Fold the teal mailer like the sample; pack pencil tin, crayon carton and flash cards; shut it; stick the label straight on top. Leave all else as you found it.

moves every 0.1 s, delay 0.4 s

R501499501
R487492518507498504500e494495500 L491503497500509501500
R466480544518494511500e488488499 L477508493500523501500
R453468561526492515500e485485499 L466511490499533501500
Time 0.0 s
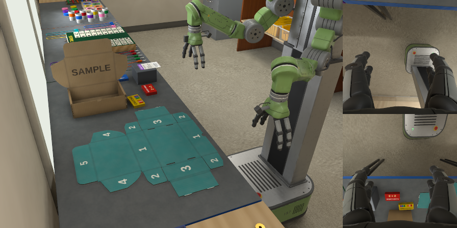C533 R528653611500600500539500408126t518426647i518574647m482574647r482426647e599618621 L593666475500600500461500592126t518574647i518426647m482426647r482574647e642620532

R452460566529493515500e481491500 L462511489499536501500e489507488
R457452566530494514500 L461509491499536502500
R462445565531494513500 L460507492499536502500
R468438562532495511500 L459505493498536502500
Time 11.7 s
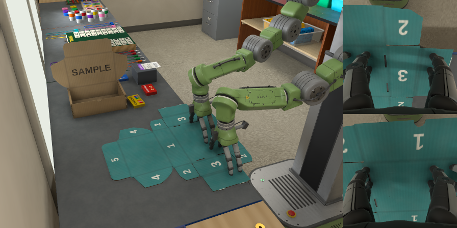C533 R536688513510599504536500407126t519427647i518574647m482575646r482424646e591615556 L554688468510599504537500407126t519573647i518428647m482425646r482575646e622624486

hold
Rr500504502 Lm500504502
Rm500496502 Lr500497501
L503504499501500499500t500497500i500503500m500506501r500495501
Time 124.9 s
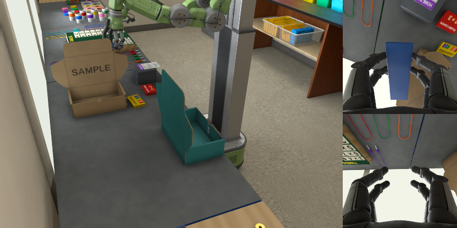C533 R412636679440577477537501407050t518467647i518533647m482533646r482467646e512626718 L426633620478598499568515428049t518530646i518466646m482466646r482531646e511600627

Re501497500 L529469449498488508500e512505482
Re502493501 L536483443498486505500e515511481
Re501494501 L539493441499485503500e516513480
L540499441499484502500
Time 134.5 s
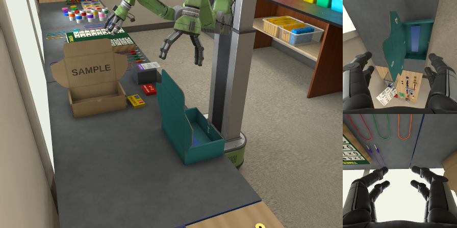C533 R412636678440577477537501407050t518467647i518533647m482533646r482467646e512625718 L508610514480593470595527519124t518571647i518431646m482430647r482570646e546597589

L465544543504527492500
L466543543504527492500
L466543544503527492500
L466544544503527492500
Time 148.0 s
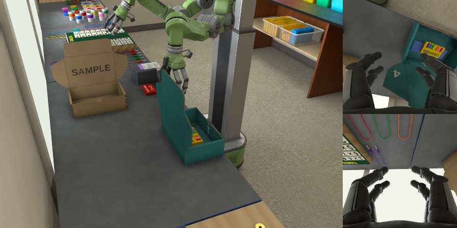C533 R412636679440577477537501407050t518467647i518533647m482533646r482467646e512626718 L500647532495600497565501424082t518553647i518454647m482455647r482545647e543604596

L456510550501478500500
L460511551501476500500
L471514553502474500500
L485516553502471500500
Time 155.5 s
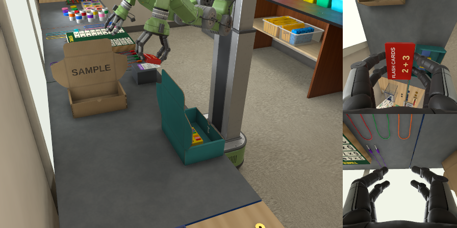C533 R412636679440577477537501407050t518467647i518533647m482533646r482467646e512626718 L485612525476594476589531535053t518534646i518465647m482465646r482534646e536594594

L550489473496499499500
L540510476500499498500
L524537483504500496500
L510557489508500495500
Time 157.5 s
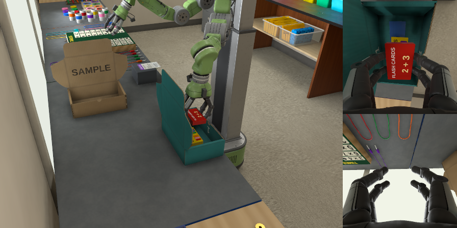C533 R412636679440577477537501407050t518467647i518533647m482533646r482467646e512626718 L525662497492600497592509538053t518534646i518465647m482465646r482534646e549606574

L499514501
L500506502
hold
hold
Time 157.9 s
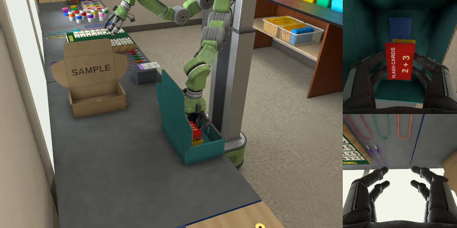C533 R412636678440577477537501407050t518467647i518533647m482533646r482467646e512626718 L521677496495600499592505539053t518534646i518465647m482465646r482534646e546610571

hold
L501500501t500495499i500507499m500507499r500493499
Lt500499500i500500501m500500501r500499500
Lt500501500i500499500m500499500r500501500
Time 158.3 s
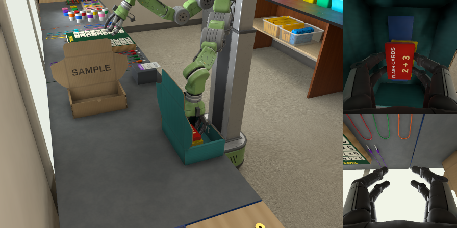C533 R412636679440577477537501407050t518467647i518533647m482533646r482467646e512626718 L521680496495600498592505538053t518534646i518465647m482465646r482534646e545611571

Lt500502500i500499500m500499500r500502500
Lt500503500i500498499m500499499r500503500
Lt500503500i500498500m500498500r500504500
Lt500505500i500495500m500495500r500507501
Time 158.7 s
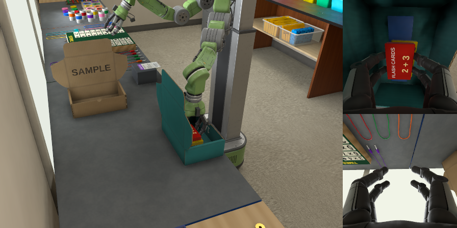C533 R412636679440577477537501407050t518467647i518533647m482533646r482467646e512626718 L521680496495600498592505538055t518534646i518463647m482463647r482534646e545611571

Li500497500m500496500r500508501
hold
Lr500501500
Lt500501500
hold
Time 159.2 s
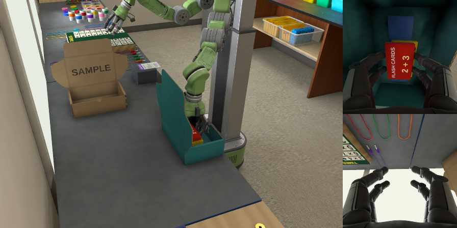C533 R412636679440577477537501407050t518467647i518533647m482533646r482467646e512626718 L521680496495600498592505538061t518538646i518461647m482461647r482537646e545612571

L500496501
L500491501
L502482502
L504472503499500501500
L507464504499500503500
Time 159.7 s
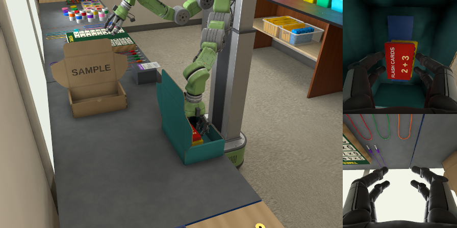C533 R412636679440577477537501407050t518467647i518533647m482533646r482467646e512626718 L521680496495600498592505539066t518541646i518459647m482458647r482542647e546612571

L511459505499500504500
L510466505
L506482503500500501500
hold
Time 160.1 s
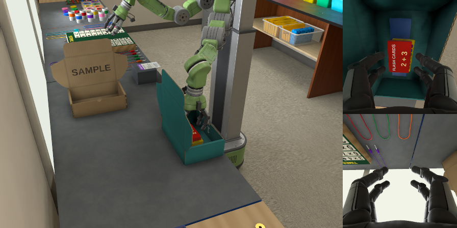C533 R412636679440577477537501407050t518467647i518533647m482533646r482467646e512626718 L522672496494600497592507538067t518542646i518459647m482458647r482542647e546610572

hold
hold
hold
hold
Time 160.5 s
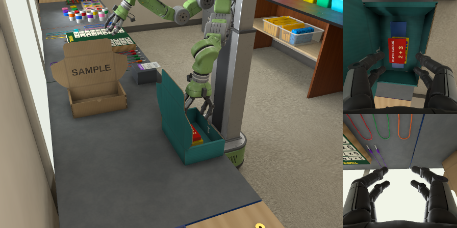C533 R412636679440577477537501407050t518467647i518533647m482533646r482467646e512626718 L525661498491599496592510538067t518542646i518459647m482458647r482542647e549606575

L500498503
hold
hold
hold
R501498501 L501497501
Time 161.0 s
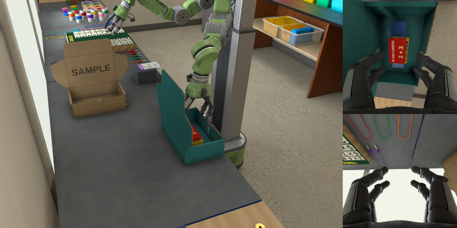C533 R412636679440577477537501407050t518467647i518533647m482533646r482467646e512626718 L524661497491599496592510538067t518542646i518459647m482458647r482542647e549606574

R501492501e499493500 L501492501e500495499
R501485502e499486500 L501484501e500488499
R500478502e498481499 L500477501e500481499
R500476502e498479499 L500475501e500478499
R501476501e498478499 L500476502e500478500
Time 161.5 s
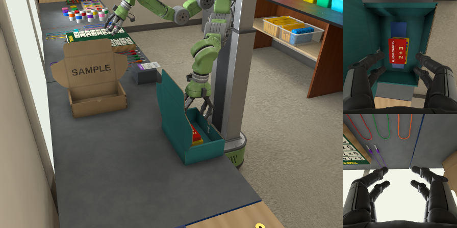C533 R412636679440577477537501407050t518467647i518533647m482533646r482467646e512626718 L524661498491599496592510538067t518542646i518459647m482458647r482542647e549606575

R501478501e499478500 L501478502e500479500
R501480501e500479500 L501479501e500480500
R500480502e500480500 L501479501e500479499
R501480502e499480500 L500479501e500479500
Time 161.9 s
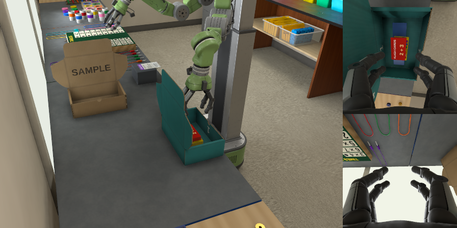C533 R412628679440577477537501407050t518467647i518533647m482533646r482467646e511618718 L524653497491599496592510538067t518542646i518459647m482458647r482542647e549599574

R501479501e499480500 L500478501e500480500
R501481501e500480500 L500479502e500481500
R500480501e499480500 L501479502e500480500
R500480502e499480500 L501479501e500480500
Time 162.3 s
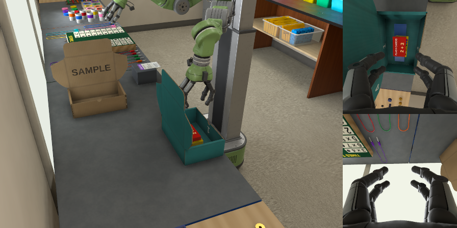C533 R412619679440577477537501407050t518467647i518533647m482533646r482467646e511610718 L524644498491599496592510538067t518542646i518459647m482458647r482542647e549590574

R501483502e500482500 L501483501e500482499
R501491501e502487501 L500490501e500488500
R501497501
hold
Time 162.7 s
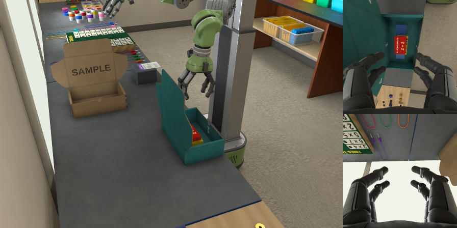C533 R412611679440577477537501407050t518467647i518533647m482533646r482467646e511601718 L524635498491599496592510538067t518542646i518459647m482458647r482542647e549582575

hold
hold
L501498502
B500501500
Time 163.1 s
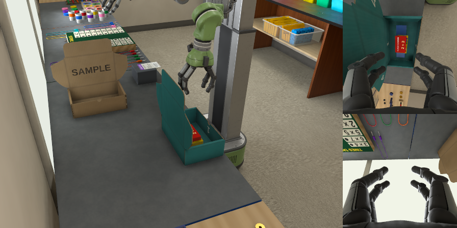C533 R412606679440577477537501407050t518467647i518533647m482533646r482467646e512596718 L524631498491599496592510538067t518542646i518459647m482458647r482542647e549577574

B499505500
B498510500
B497516500
B497522500
B496527500
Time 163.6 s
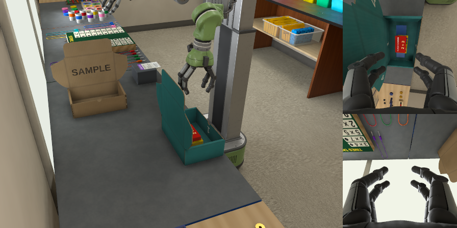C533 R412606679440577477537501407050t518467647i518533647m482533646r482467646e512596718 L524631498491599496592510538067t518542646i518459647m482458647r482542647e549577575

B495531501
B494535501
B494540501
B493544500
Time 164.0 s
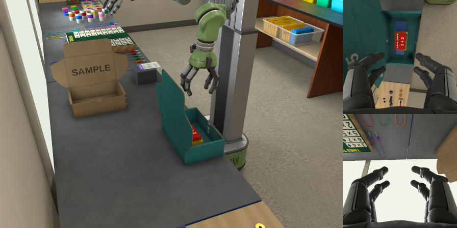C533 R415606674440577477537500407050t518467647i518533647m482533646r482467646e515596713 L527630493491599496592510538067t518542646i518459647m482458647r482542647e552577569

B493547500
B492550500
B491554501
B490557501
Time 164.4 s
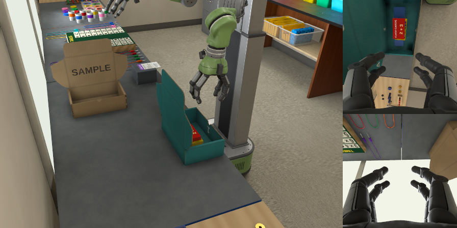C533 R422606660440577477537501407050t518467647i518533647m482533646r482467646e523596700 L535631480491599496592510539067t518542646i518459647m482458647r482542647e560577556

B491559501
B491561501
B490562501
B490563500
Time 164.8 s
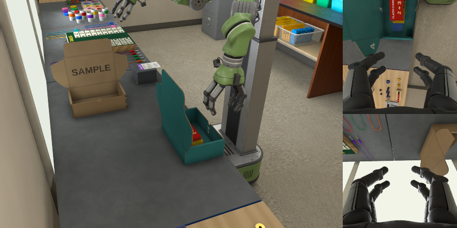C533 R433606642440577477537501407050t518467647i518533647m482533646r482467646e534596681 L546631461491600496592510539067t518542646i518459647m482458647r482542647e571577538

B490563500
B490564501
B489563501
B490563501
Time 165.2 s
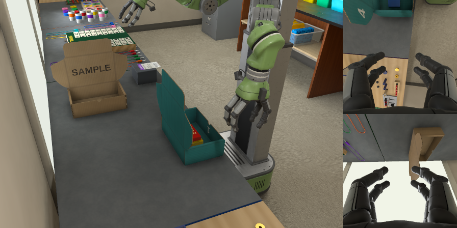C533 R446606619440577477537501407050t518467647i518533647m482533646r482467646e547596659 L560631439491599496592510539067t518542646i518459647m482458647r482542647e584577516

B490561500
B491559501
B491557501
B492555501
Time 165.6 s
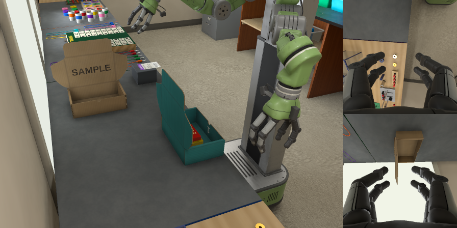C533 R460606596440577476537501407050t518467647i518533647m482533646r482467646e560596636 L574631415491599496592510539067t518542646i518459647m482458647r482542647e598577493

B492552500
B492547500
B492544500
B493540501
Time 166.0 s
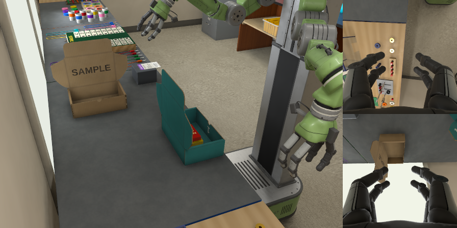C533 R474606573440577476538501407050t518467647i518533647m482533646r482467646e573596614 L588631393491599496591510539067t518542646i518459647m482458647r482542647e611577471

B494536501
B495531500
B496527500
B497522500
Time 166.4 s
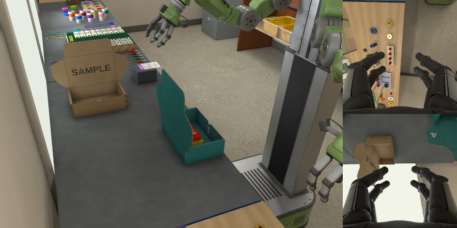C533 R484606555440577476538501407050t518467647i518533647m482533646r482467646e584596596 L598631375491599496591510539067t518542646i518459647m482458647r482542647e622577453

B498517500
B498512500
hold
hold
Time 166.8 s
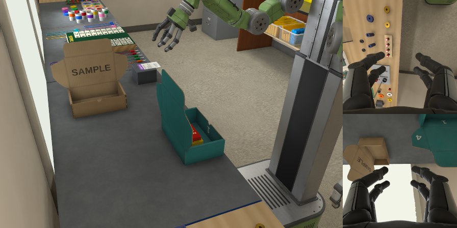C533 R492606543440577476538501407050t518467647i518533647m482533646r482467646e591596584 L606631364491599496591510539067t518542646i518459647m482458647r482542647e629577441

hold
hold
hold
hold
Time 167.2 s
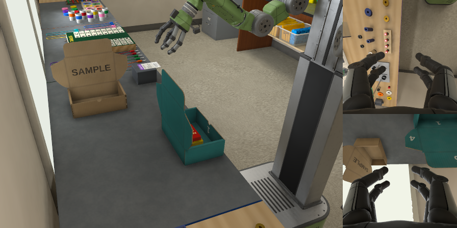C533 R494606538440577476538501407050t518467647i518533647m482533646r482467646e594596579 L609631359491599496591510539067t518542646i518459647m482458647r482542647e632577437

hold
R501499501
hold
hold
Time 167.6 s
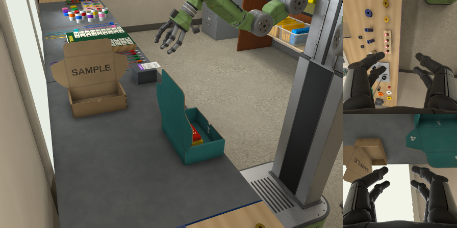C533 R494606539441577476538500407050t518467647i518533647m482533646r482467646e594596579 L608631360491599496591510539067t518542646i518459647m482458647r482542647e632577437

hold
R501500489498488503500t500503500i500497500m500498500r500502500 L488501514497512504500t500497500i500503500m500503500r500497500
R501503478497476506500t500505500i500495500m500495500r500504500 L476504527495525509500t500492500i500508500m500508500r500492500
R498511483497470505500t500504500i500495500 L471506534494530511500t500488500i500512500m500512500r500488500
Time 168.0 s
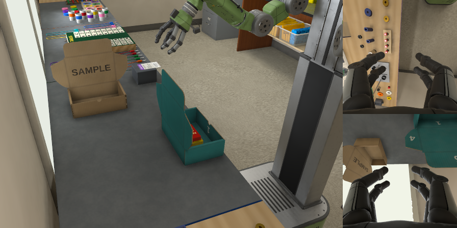C533 R494606539440577476538501407050t518467647i518533647m482533646r482467646e594596579 L609631359491599496591510539067t518542646i518459647m482458647r482542647e632577436

R494520494498469503500t500504499i500494499m500494499r500505500 L471504533493530511500t500489500i500511500m500511500r500488500
R492526500498468502500t500512497i500483496m500484496r500516496 L470505533494531511500t500496499i500506499m500506499r500494499
R491530502499468501500t500502500i500497500m500498500r500502500 L469506533494531511500t500499500i500502500m500501500r500499500
R490532503499469500500t500497501i500503501m500503501r500498501 L470506531494530512500t500499500i500502500m500502500r500498500
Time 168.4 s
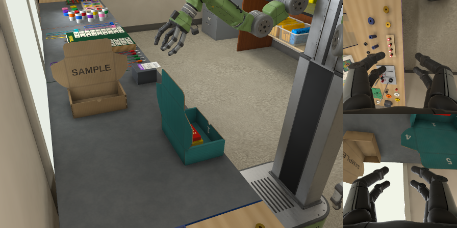C533 R494607534442574465553501415046t518470647i518531647m482532646r482469646e594597580 L603632364484599495596517523062t518539647i518461647m482461647r482540647e632581442

R490532504499469500500 L470506531494530512500t500494500i500507499m500507499r500493499
R491531505499469501500 L471505531494530511500t500500501i500501500m500501500r500499500
R491532505500469501500t500499500 L471505532494531511500t500496499i500506499m500506499r500494499
R490533505500469501500 L471505532494531511500t500502501i500497501m500498501r500502501
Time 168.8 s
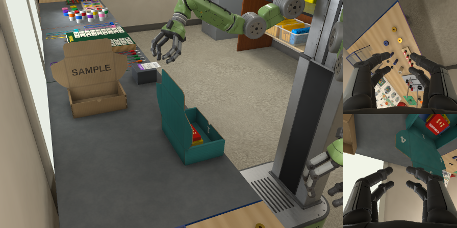C533 R492617531462572441585501447025t518479645i518520645m482520644r482479644e586599581 L590634377467594496592531478043t518530646i518471646m482470646r482530646e633589452

R490532505500470500500 L471506531494530511500t500501500
R490529504500472500500 L472505528495528511500
R491526503500474501500 L475504525496525510500
R494518502500481501500 L475504525495525510500
